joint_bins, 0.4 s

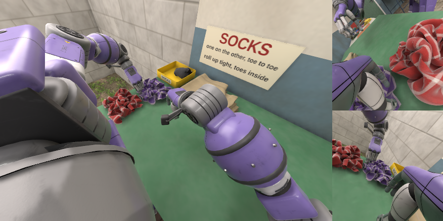R joints 82 -9 -74 105 34 -74 29, 327 287 943, 7 20 -98, 34 92 21, 51, tips 14 14 124, 21 80 125, 3 80 126, -13 80 122. L joints 122 88 -129 51 148 -87 -141, 301 587 846, 14 -4 -99, -4 100 -5, 17, tips 15 -24 125, 15 -69 125, 6 -43 74, -10 -40 66. Torso joints 407. Base. Head 55 50. Camera 139 63 1282, 37 53 -77, 82 -57 0

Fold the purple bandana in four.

128 128 128 128 128 128 128 137 128 128 128 128 128 128 128 128 128 128 128 128 120 123 124 122 138 128 122 47 128 128 128 128 128 128 128 128 128 128 128 128 128 128 128 128 128 128
